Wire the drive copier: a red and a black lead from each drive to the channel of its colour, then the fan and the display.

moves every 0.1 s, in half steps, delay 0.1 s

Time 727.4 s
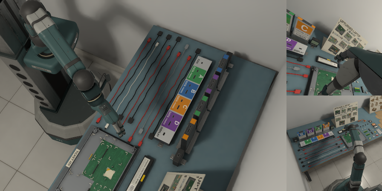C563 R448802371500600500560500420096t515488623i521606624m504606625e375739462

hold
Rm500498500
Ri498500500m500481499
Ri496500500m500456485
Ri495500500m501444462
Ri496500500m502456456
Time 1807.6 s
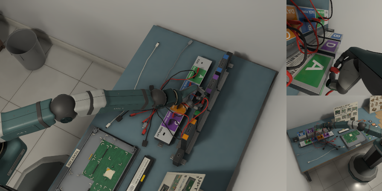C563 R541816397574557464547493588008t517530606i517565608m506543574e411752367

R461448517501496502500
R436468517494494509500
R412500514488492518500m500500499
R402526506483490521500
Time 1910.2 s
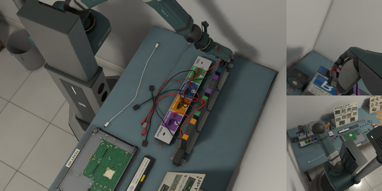C563 R568817449524596512585485449000t517535607i519553610m507545562e470709472

R501508502
R501510502
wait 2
R503508500t505527481i507475476
R501504502t504526482i506475477
R501500502502502499500i506476478
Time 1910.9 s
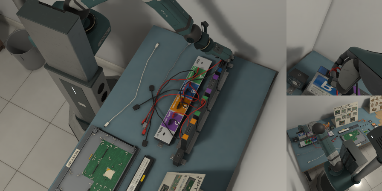C563 R568817449525596512585485449000t517535607i519553610m507545562e470709472

R503498500t504525483i506477479
R503498500502502499500
R502498499t504524484i506477480
R502498499
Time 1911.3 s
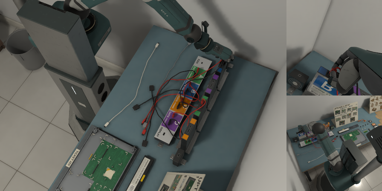C563 R568817449525596513584485448000t517535607i519553610m507545563e469709472

hold
hold
hold
R504500499
hold
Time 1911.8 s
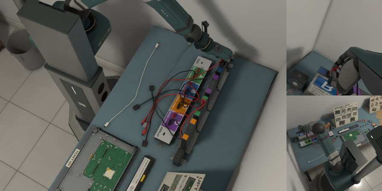C563 R568816449525596513584485448000t517535607i519553610m507545563e469709472

hold
R503502498
R502504499
R502506499
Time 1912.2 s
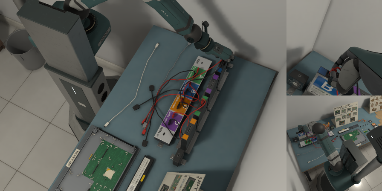C563 R568817449525596513584485448000t517535607i519553610m507545563e470709472

hold
hold
R503500500502502499500
R502498499
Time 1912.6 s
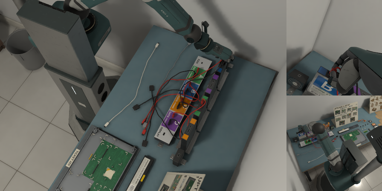C563 R568817449525596513584485448000t517535607i519553610m507545562e470709472

R503496500503502498500
R501498502503504498500
R501500502
R501502502
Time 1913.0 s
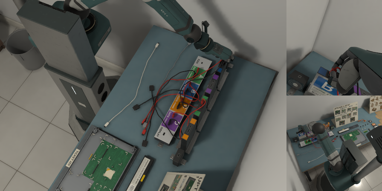C563 R568816449526595514583485446000t517535607i519553610m507545563e469709472

R501504502
hold
R500504500
hold
hold
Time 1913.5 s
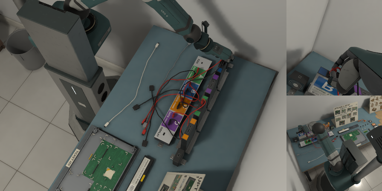C563 R568817449527595514583485446000t517535607i519553610m507545563e469709472

hold
R502502499
R500502500
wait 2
R502502499
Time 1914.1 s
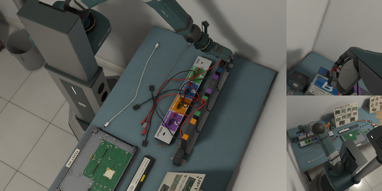C563 R568817449527595514583485446000t517535607i519553610m507545563e469709472

hold
R500504500499500498500
R500506500497498500500
hold
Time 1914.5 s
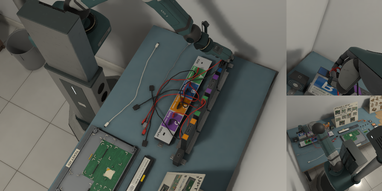C563 R568817449527595514583484446000t517535607i519553610m507545562e470709472

hold
hold
R502500499
hold
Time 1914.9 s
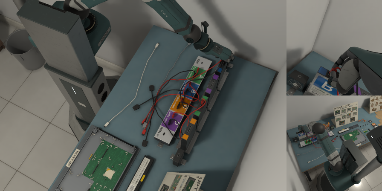C563 R568817449526596513583484447000t517535607i519553610m507545562e469709472

hold
R504502499
hold
R503504500500500500500
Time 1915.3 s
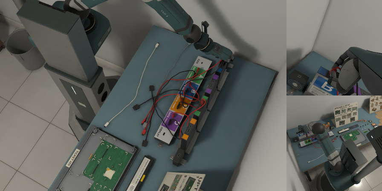C563 R568817449526596513583484447000t517535607i519553610m507545562e470709472

R503506500
R503508500
R503510500
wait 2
R503506500
R501504502
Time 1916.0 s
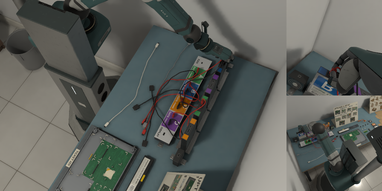C563 R568817449526596513583484447000t517535607i519553610m507545562e470709472

R500502500
hold
R498504501
hold
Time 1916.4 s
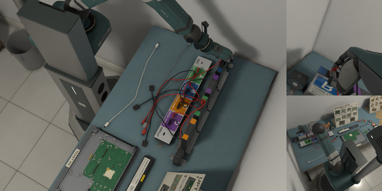C563 R568817449526596513583484447000t517535607i519553610m507545562e469709472

hold
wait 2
R498506501
hold
hold
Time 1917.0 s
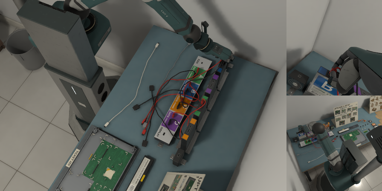C563 R568817449526596513583484447000t517535607i519553610m507545562e469709472

R498504501t505527480i507475475
R500504500502502499500t505528479i507474474
R500504500503504498500t505529479
hold
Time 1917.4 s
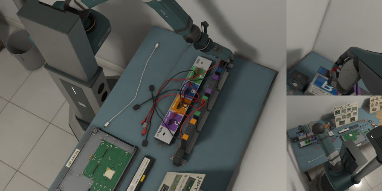C563 R568817449527595514583484446000t517535607i519553610m507545562e469709472

R500504500498498501500
R501506502495496504500
R501508502495494504500
R501508502497496502500
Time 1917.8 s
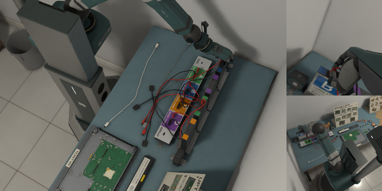C563 R568817449526596512584484448000t517535607i519553610m507545562e470709472

R501510502
R501512502502502499500
R500514500
hold
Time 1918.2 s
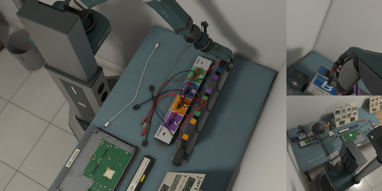C563 R568817449526596512584484448000t517535607i519553610m507545562e470709472

hold
R501510502
R501506502
R502502499
R502498499
